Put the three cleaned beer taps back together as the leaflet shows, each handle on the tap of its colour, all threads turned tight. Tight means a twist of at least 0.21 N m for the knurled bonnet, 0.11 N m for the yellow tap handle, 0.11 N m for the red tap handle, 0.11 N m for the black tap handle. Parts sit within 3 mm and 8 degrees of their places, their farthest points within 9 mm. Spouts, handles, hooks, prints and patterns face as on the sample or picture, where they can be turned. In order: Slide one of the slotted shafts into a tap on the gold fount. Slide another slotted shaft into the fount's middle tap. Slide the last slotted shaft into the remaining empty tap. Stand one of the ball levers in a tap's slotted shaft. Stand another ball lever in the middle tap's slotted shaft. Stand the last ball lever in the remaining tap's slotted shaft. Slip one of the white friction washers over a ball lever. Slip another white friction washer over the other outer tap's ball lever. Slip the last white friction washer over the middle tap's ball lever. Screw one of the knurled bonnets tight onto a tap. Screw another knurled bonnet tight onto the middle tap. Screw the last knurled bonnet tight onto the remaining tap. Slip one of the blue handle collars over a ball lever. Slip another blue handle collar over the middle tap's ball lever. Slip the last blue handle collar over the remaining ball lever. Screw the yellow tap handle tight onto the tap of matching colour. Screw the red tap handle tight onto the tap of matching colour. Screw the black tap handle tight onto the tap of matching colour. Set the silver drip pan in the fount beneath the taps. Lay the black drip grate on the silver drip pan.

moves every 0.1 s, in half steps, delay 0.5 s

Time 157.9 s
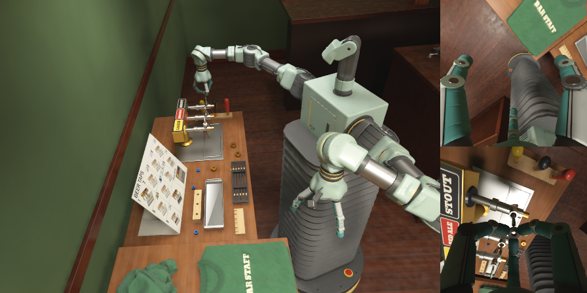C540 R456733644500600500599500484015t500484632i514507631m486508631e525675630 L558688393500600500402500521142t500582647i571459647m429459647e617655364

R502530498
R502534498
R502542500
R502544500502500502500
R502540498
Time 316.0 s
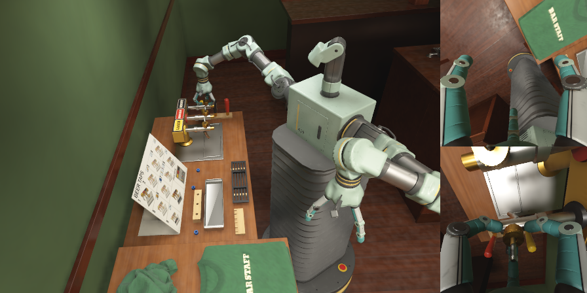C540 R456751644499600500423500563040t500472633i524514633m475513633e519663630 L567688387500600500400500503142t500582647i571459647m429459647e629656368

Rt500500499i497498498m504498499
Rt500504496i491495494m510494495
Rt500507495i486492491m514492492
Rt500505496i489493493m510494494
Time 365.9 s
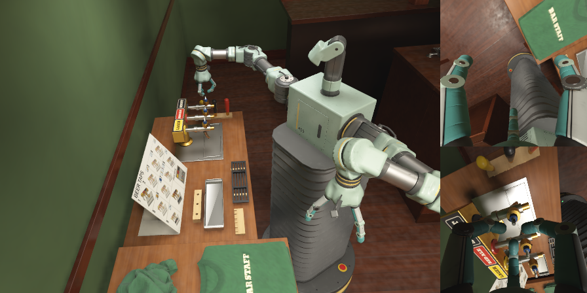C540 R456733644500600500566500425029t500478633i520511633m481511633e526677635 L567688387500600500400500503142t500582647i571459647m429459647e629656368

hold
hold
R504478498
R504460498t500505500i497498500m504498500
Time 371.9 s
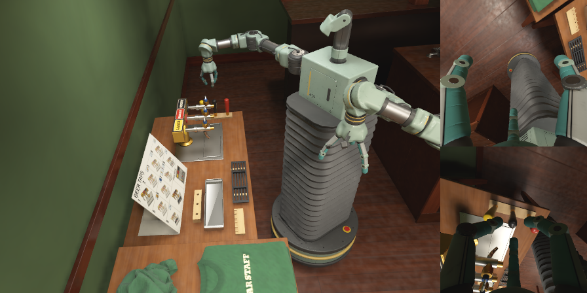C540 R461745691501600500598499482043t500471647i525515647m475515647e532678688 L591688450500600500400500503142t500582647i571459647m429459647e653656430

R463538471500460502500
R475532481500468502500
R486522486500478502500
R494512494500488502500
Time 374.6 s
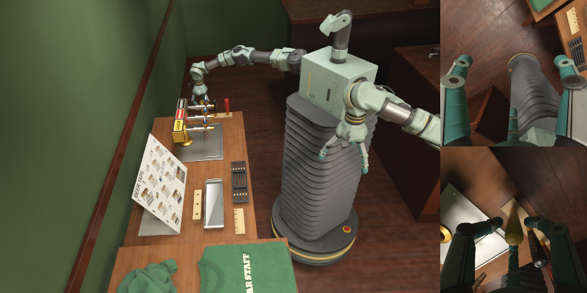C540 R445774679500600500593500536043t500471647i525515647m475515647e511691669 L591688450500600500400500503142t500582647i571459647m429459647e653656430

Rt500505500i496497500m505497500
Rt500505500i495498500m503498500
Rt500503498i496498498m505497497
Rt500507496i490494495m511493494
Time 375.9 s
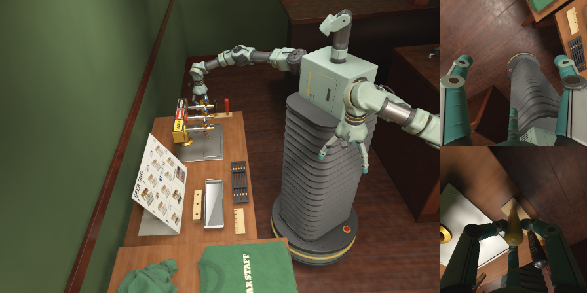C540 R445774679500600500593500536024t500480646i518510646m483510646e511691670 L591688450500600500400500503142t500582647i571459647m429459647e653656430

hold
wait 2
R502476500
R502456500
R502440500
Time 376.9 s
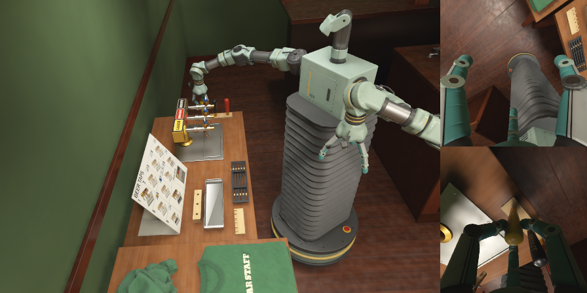C540 R445771679500600500593500536025t500480646i518510646m483510647e512690671 L591688450500600500400500503142t500582647i571459647m429459647e653656430

R494372444e498456502
R496372428500498500500e494458494 Le498498500
R500376418
R503382408
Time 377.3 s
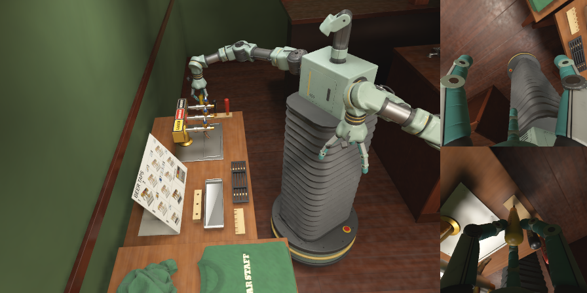C540 R445761678500600500593500536024t500480646i518510646m483510647e514686673 L591688450500600500400500503142t500582647i571459647m429459647e653656430

R505388398
R509398390
R513406384
R517416378
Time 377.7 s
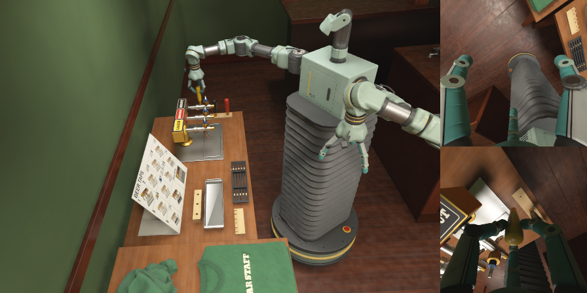C540 R444739667500600500593500537024t500480646i518510646m483510647e514677674 L591689450500600500400500503142t500582647i571459647m429459647e653656430

R519422371
R522432369
R524440365
R526448363498500500500
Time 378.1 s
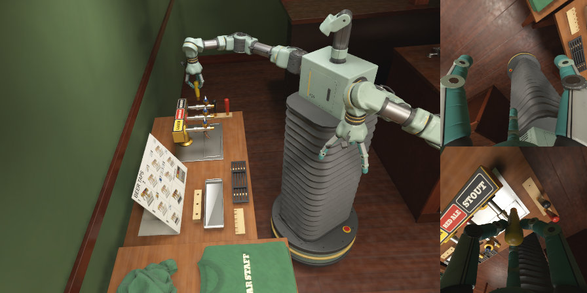C540 R444724653500600501593500537024t500480646i518510646m483510647e513674672 L591688450500600500400500503142t500582647i571459647m429459647e653656431

R530456361
R532466359
R534474361
R533484371
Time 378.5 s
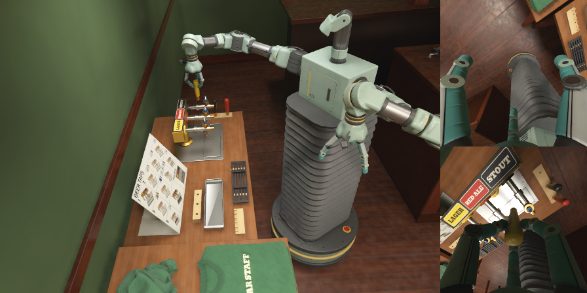C540 R447712632500600501593500537024t500480646i518510646m483510647e508669666 L591688450500600500400500503142t500582647i571459647m429459647e653656431

R529494389
R524502415
R518508441
R511506468
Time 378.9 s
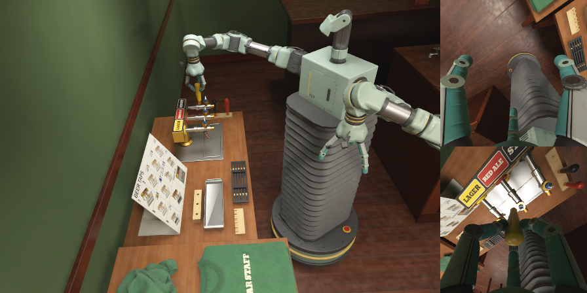C540 R452706609500600500593500537024t500480646i518510646m483510647e502665657 L591688450500600500400500503142t500582647i571459647m429459647e653656431

hold
hold
hold
R502498502500498500500
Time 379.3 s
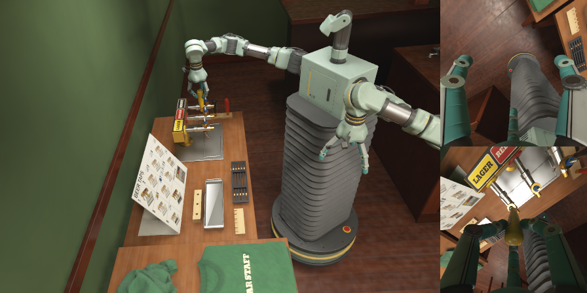C540 R456705592500600500593500537024t500480646i518510646m483510647e497664647 L591689449500600500400500503142t500582647i571459647m429459647e654656431

hold
hold
hold
hold
hold
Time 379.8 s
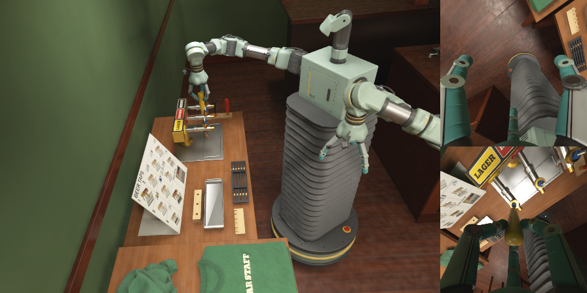C540 R457706589500600500593500537024t500480646i518510646m483510647e496665645 L591688450500600500400500503142t500582647i571459647m429459647e654656431

hold
R502498504
hold
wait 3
R506516498
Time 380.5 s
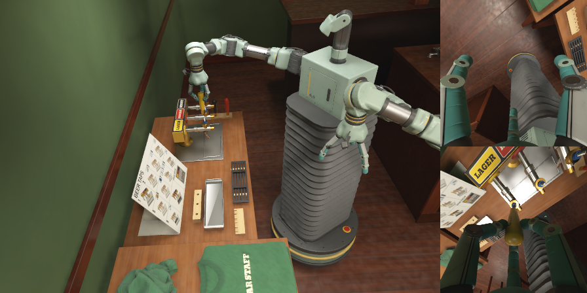C540 R457706589500600500593500538024t500480646i518510646m483510647e496665645 L591688449500600500400500503142t500582647i571459647m429459647e654656431

R508532498
R508540498
R506536500
R504532500
R504530502
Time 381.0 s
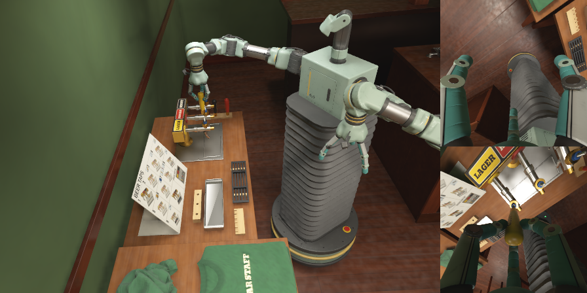C540 R457706589500600500593500538024t500480646i518510646m483510647e496665645 L591688449500600500400500503142t500582647i571459647m429459647e654656431

R502528502
R502524502
R502516502498500500500
hold
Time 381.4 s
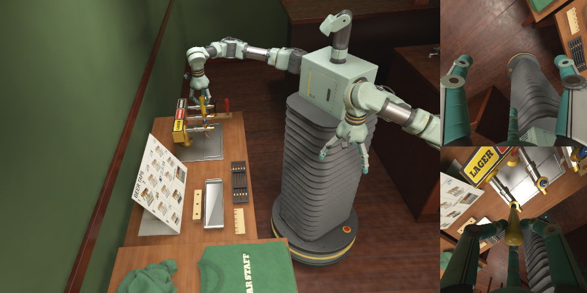C540 R458713589500600500593500538024t500480646i518510646m483510647e496669646 L591688449500600500400500503142t500582647i571459647m429459647e654656431

hold
hold
hold
hold
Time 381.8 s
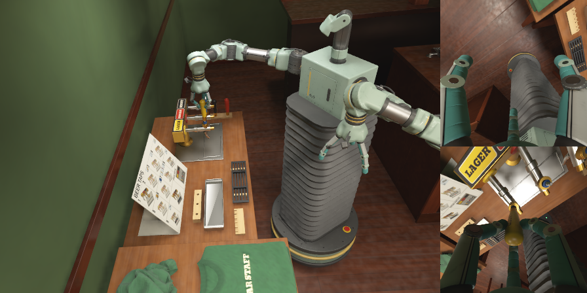C540 R458718589500600500593500538024t500480646i518510646m483510647e496672647 L591688449500600500400500503142t500582647i571459647m429459647e654656431

R502500500500530500500
R502500500500564500500
R502502502500600498500
R502502502500622498500
R502502502500634498500
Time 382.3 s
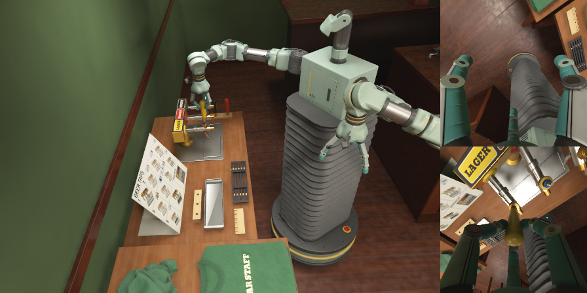C540 R458718589500600499593500538024t500480646i518510646m483510646e496672647 L591688449500600500400500503142t500582647i571459647m429459647e654656431

R502502502500640500500
R502502502500640500500
R502502502500642500500
R502502502500642498500e496514494
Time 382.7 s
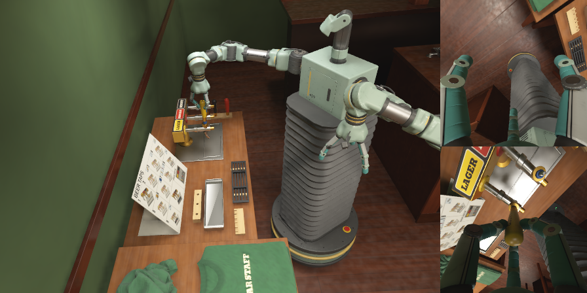C540 R458718589500600499600500503024t500480646i518510646m483510646e496673647 L591688449500600500400500503142t500582647i571459647m429459647e654656431

R504502502500642498500e498506496
R504500502500642500500
R502502502500642500500e498504498
R502502502500640500500e498502498
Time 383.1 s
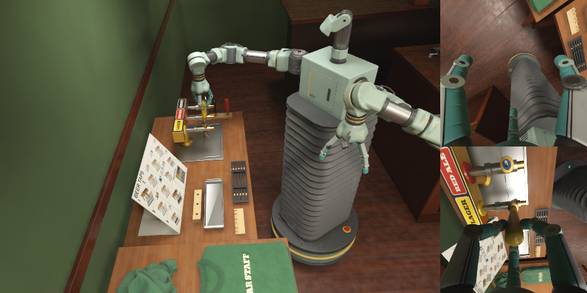C540 R458718589500600499574500433024t500480646i518510646m483510646e496677646 L591688449500600500400500503142t500582647i571459647m429459647e654656431

R502502500498634500500i483491491m515491492
R502500502498618500500
R502502500500596500500
R502502502500562498500
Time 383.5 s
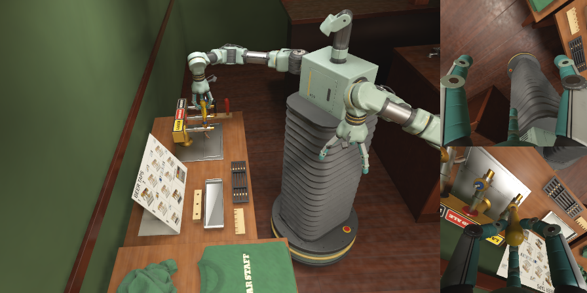C540 R458718589500600499506499400024t500480646i518510646m483510646e496678646 L591688449500600500400500503142t500582647i571459647m429459647e653656431

R502500500500534498500
hold
hold
hold
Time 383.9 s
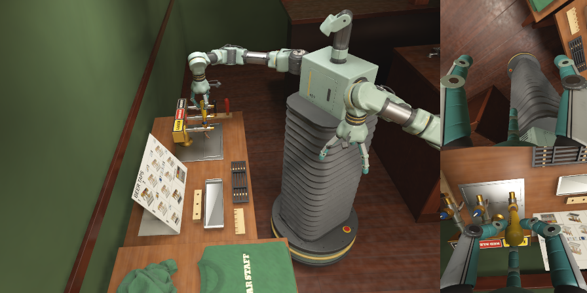C540 R458718589499600499439499421024t500480646i518510646m483510646e496679646 L591689449500600500400500503142t500582647i571459647m429459647e654656431

hold
R502498502
hold
hold
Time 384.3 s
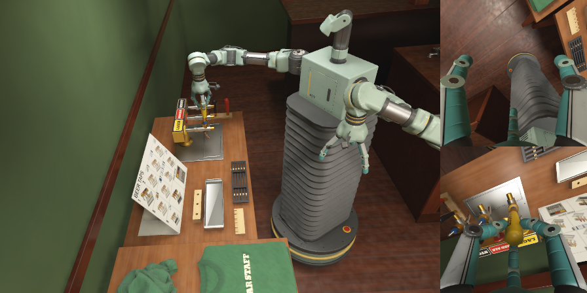C540 R458718589500600499424500435024t500480646i518510646m483510646e495680646 L591688449500600500400500503142t500582647i571459647m429459647e653656431

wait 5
Rt500509496i488494494m511493495
Rt500503499i496498499m503498499
Rt500499500i501500500m499500500
Rt500498500i502501500m498501500
Rt500497500i503502500m497502500
Rt500497500
hold
Rt500498500m498501500
R502496502500492500500
R502498502500464502500t500499500i500501500
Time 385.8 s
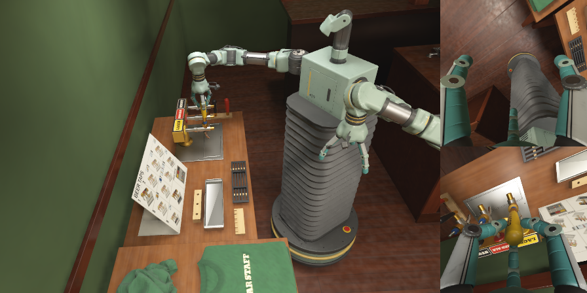C540 R458718589500600499424500435029t500478646i521511646m481511647e496680646 L591688449500600500400500503142t500582647i571459647m429459647e654656431

R502500500500430502500
R502500500500396502500
R502500502500374500500
R504498502500362500500
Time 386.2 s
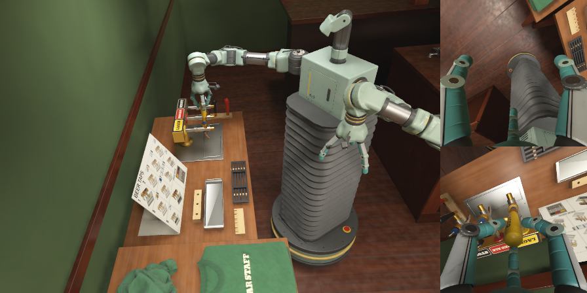C540 R458718589500600499424500435034t500475646i522512647m479512647e496680646 L591688449500600500400500503142t500582647i571459647m429459647e654656431

R502498502500356500500
R502498502498354500500
R502498502498352500500
R502496500498352502500
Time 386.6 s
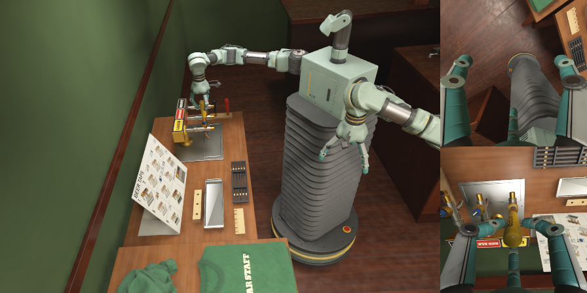C540 R458719589500600499455499411035t500474646i522513647m478513647e496679646 L591688449500600500400500503142t500582647i571459647m429459647e654656431

R502496500500352502500
R504496500500352502500
R502496502500352502500
R502496502500354502500
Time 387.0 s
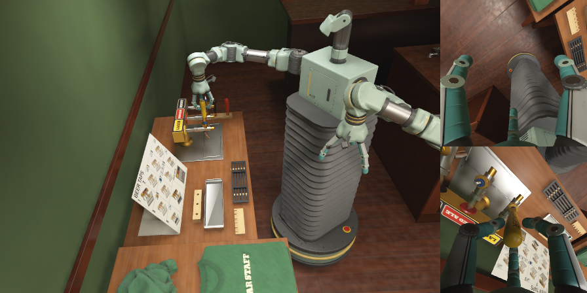C540 R458719589501600499533499405035t500474646i522513647m478513647e496675647 L591688449500600500400500503142t500582647i571459647m429459647e654656431

R502498502500354500500
R502498502500354500500
R502498500500352500500
R502498500498352502500
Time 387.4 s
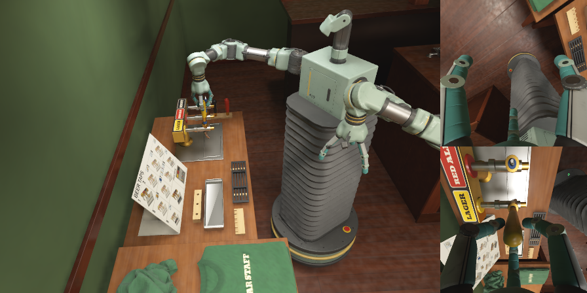C540 R458719589500600499595499470035t500474646i522513647m478513647e497670648 L591688449500600500400500503142t500582647i571459647m429459647e654656431

R502496500498352502500
R504496502500352502500
R502496502500352502500
R504496502500352500500
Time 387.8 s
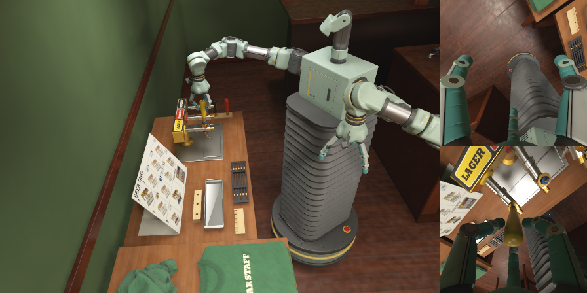C540 R458719589501600499592499540035t500474646i522513647m478513647e497668648 L591688449500600500400500503142t500582647i571459647m429459647e654656431

R502498502500354500500
R502498502500354500500
R502498502500354502500
R502496500498352502500
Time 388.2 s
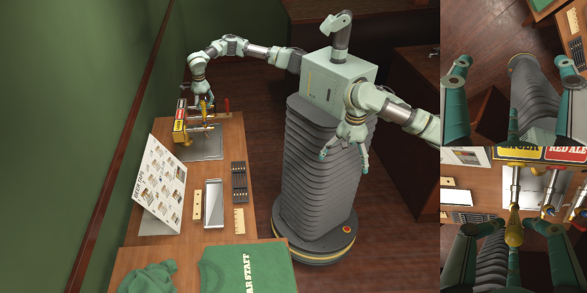C540 R458719589500600499533500594035t500474646i522513647m478513647e497665648 L591688449500600500400500503142t500582647i571459647m429459647e654656431

R502496502500356502500
R502496502500366500500
R502496502500386500500
R502498500500424500500
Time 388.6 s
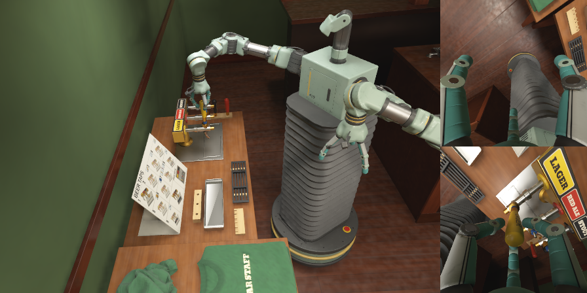C540 R458719589500600500453500589035t500474646i522513647m478513647e498662648 L591688449500600500400500503142t500582647i571459647m429459647e654656431

R502498500
hold
R502498502500496500500t500505500i496497500m505497500
hold
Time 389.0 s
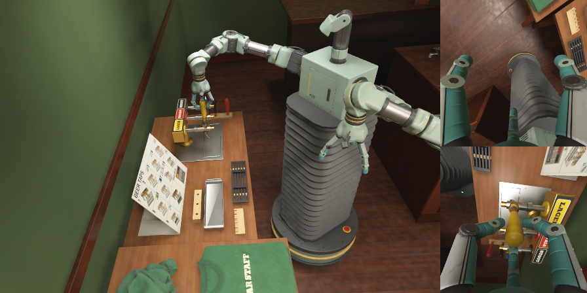C540 R458718589500600500405500530035t500474646i522513647m478513647e498660648 L591688449500600500400500503142t500582647i571459647m429459647e654656431

Rt500505500i495497500m505497500
Rt500505500i495497500m505497500
Rt500503499i495498498m505497498
Rt500507496i489494494m511494494
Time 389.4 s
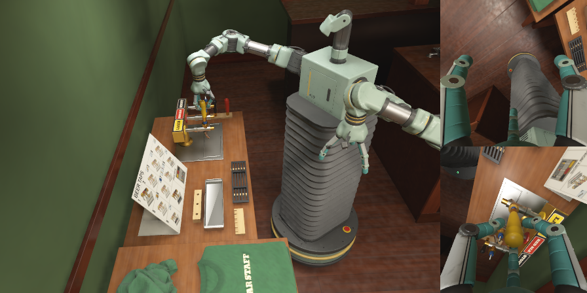C540 R458718589500600499400500505035t500474646i522513647m478513647e498659648 L591688449500600500400500503142t500582647i571459647m429459647e654656431

Rt500512494i484491491m517490490
Rt500513494i483491491
R502496500500506500500i484491491
R504496500500534500500
R504496500500568500500
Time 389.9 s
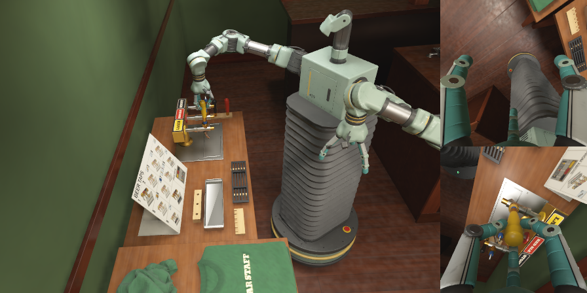C540 R458718589500600499400500505025t500479647i518510647m482510647e498659648 L591688449500600500400500503142t500582647i571459647m429459647e654656431

R504496502500602500500
R502496502500624500500
R502496502500638500500
R502496502500642500500
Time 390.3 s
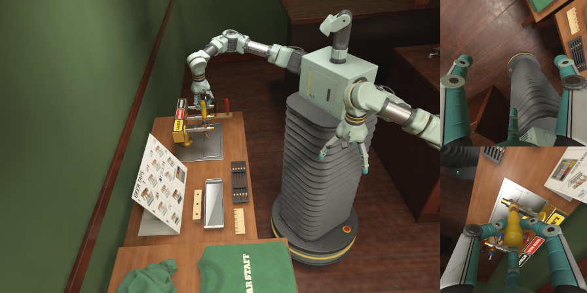C540 R458719589500600499400500507024t500480646i518510646m483510647e498659648 L591688449500600500400500503142t500582647i571459647m429459647e654656431

R502496500500644500500
R502496500500644500500
R502496500500644500500
R504496502500644500500
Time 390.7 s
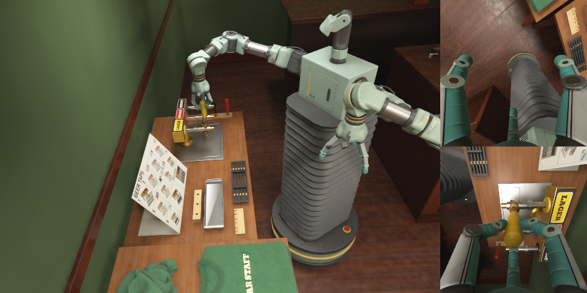C540 R458719589500600500419500558024t500480646i518510646m483510647e498661648 L591688449500600500400500503142t500582647i571459647m429459647e654656431

R504496502500646498500
R504496502500646498500
R502496500500644498500
R502496500500644500500
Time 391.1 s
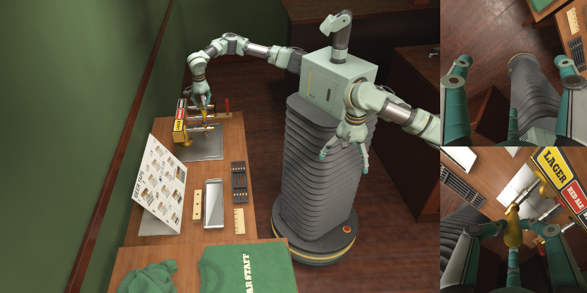C540 R458719589500600500495500600024t500480646i518509646m483510647e498664648 L591688449500600500400500503142t500582647i571459647m429459647e654656431

R502496500500644500500
R504498500500644500500
R504498500500644498500
R504496502500644498500
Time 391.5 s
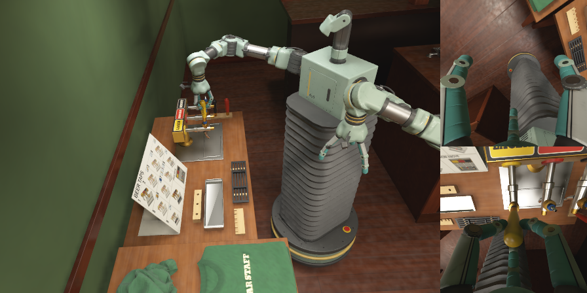C540 R458719589501600499562500579024t500480646i518509646m483510647e497666648 L591688449500600500400500503142t500582647i571459647m429459647e654656431

R504496502500644498500
R502496500500644500500
R502498500500644500500
R504498500500646498500
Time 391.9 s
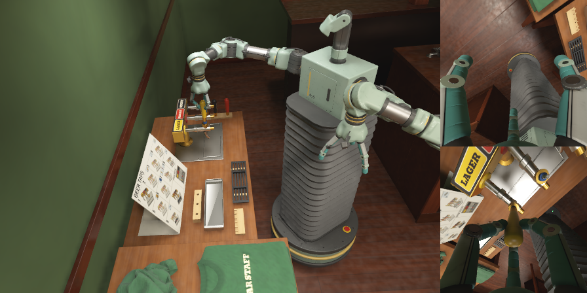C540 R458719589500600499599500511024t500480646i518509646m483510647e497669648 L591688449500600500400500503142t500582647i571459647m429459647e654656431

R504498500500646498500i484492492m515490491
R502498500500644498500
R502496500500644498500
R502496500500642500500
